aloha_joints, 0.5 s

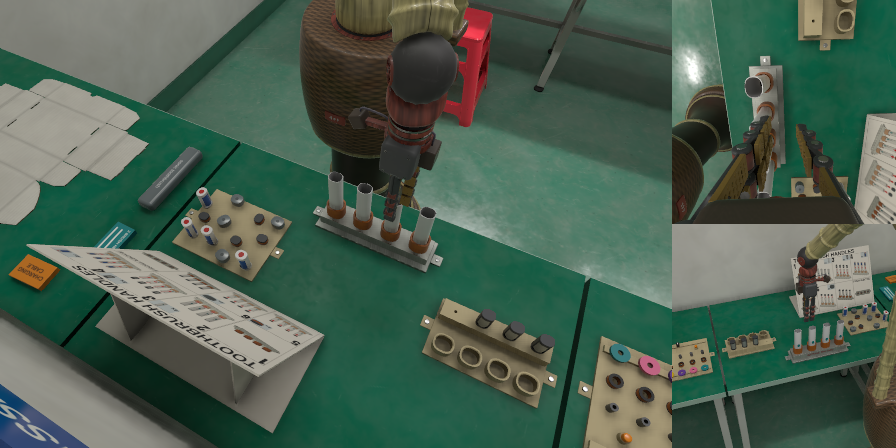R joints -33 11 35 94 -1 40 -60, 478 292 202, 0 -1 -100, 100 6 0, 32. Torso joints 298. Base. Camera 895 424 787, -47 -29 -84, -50 86 -2
[-0.581, 0.197, 0.612, 1.638, -0.013, 0.696, -1.043, 0.24, 0.298, 0.000, 0.000, 0.000]

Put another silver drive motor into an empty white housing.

[-0.715, 0.435, 0.539, 1.381, -0.002, 0.781, -0.918, 0.24, 0.298, 0.000, 0.000, 0.000]
